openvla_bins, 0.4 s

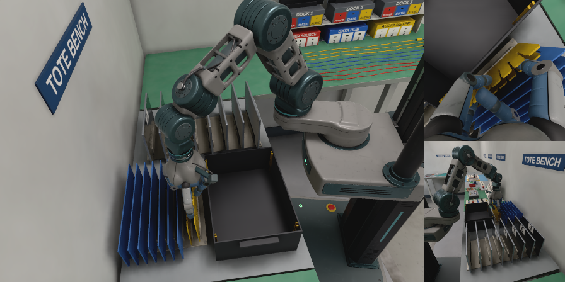R -64 146 825, 7 71 70, -99 12 -3, 0, tips 0 -19 159, 69 0 158, 0 -23 110, -69 0 158. Base. Camera 795, -7 -71 -70

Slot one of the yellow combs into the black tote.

136 83 87 128 128 128 0 128 128 128 128 128 127 128 128 128 128 128 127 128 128 128
